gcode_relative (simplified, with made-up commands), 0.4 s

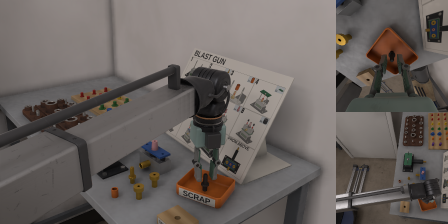R 999 221 53, 0 0 -100, 90 -43 0, 26. Camera 447 -315 522, 58 72 -37, 78 -63 1

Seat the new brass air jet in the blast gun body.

G91 G1 X-32.8 Y38.7 Z34.7
